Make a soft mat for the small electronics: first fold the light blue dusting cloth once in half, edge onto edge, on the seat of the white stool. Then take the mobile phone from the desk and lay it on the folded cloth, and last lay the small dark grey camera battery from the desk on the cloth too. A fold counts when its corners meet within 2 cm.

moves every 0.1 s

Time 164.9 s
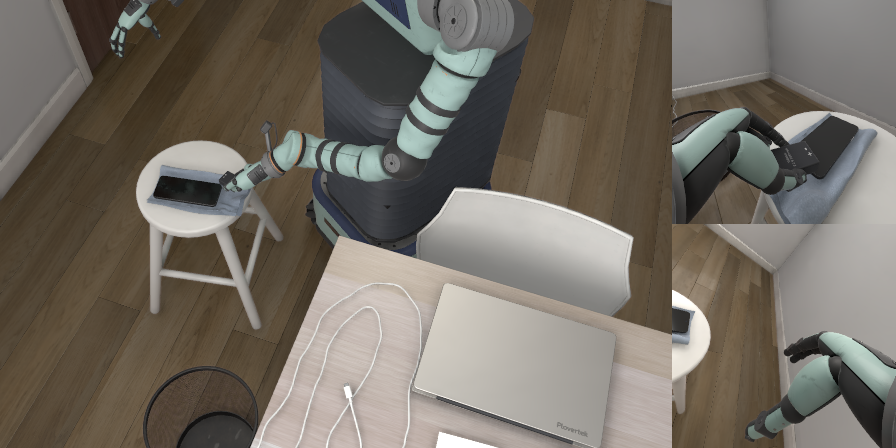C557 R385785562500600500420501440080t512490603i518589604m503590605e439710634 L441835498442571541557500582018t512482604i512440605m505462552e538772466

L499523500500500501500e495503522
L500513499e498503515
Le499501506
hold
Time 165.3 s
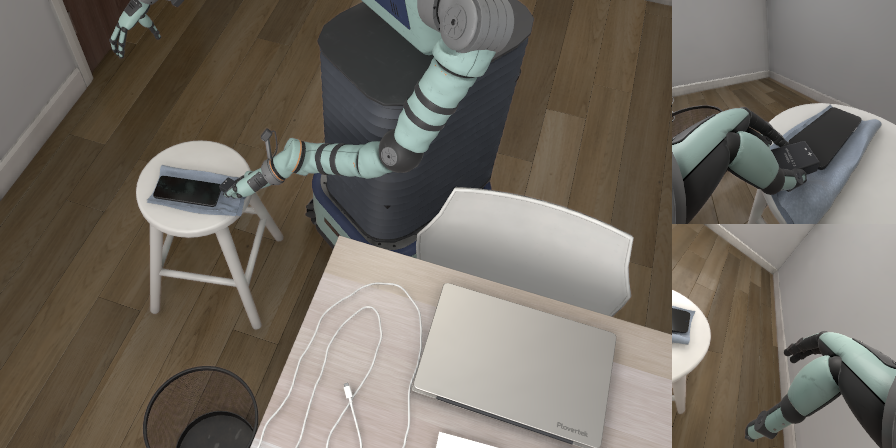C557 R385785562500600500420501440080t512490603i518589604m503590605e439710634 L440840498442571541557500582018t512482604i512440605m505462552e537773472

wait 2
L501498499
hold
L501498498
hold
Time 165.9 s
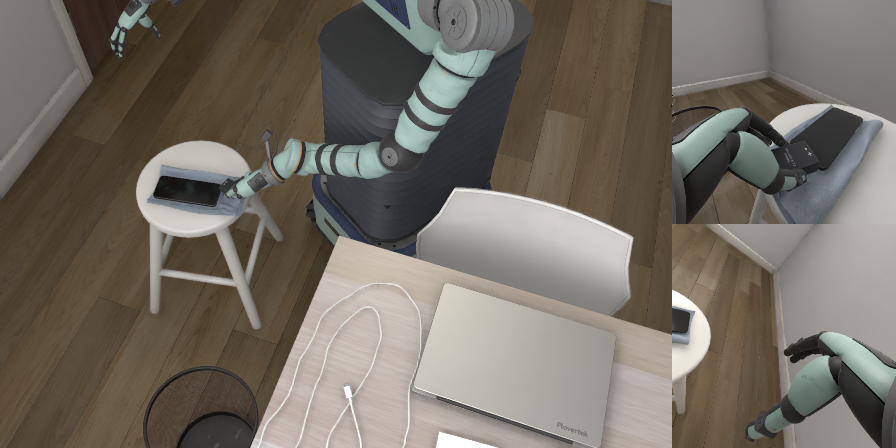C557 R385785562500600500420501440080t512490603i518589604m503590605e439710634 L440840497442571541557500582018t512482604i512440605m505462552e537773472

hold
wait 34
L502500500
L503503500
L503504500500501500500
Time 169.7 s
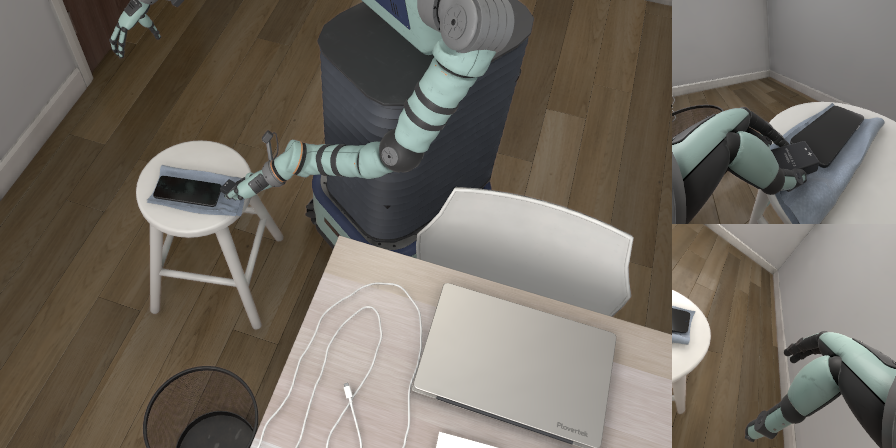C557 R385785562500600500420501440080t512490603i518589604m503590605e439710634 L441841497442571541557500582018t512482604i512440605m505462552e537773473

L502503500t501480495
L502503500
L502503500
L502504500
